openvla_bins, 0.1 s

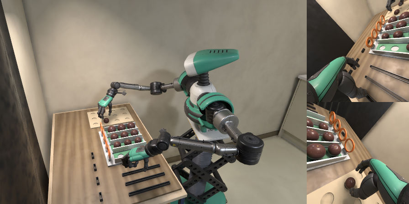R -332 94 1444, -9 92 39, -57 27 -78, 54, tips 15 12 125, 24 81 125, 6 82 125, -10 40 66, -21 39 60. L -81 299 957, -14 87 47, 97 22 -13, 71, tips 14 -4 125, 24 -90 126, 7 -89 125, -10 -40 66, -21 -39 59. Base. Camera 1681, 4 -89 -45

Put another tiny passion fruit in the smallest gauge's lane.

127 134 131 128 128 128 125 128 132 127 128 126 128 128 126 127 128 128 127 128 129 126 128 128 128 128 128 128 188 128 128 128 128 128 128 128 128 128 128 128 128 128 128 128 128 128 128
